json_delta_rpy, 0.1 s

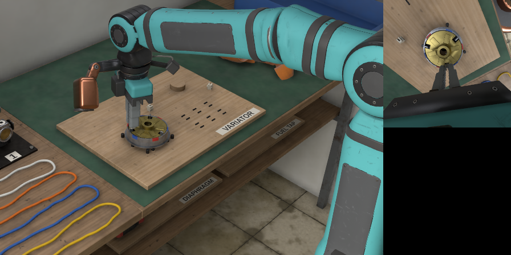R 611 -13 71, 0 0 -100, -90 44 0, 9. Camera -175 846 893, 48 -66 -58, -78 -63 7

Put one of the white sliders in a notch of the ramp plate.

{"arm": {"position": {"x": 0.6, "y": -0.1, "z": -2.1}, "grip": 0.00}}
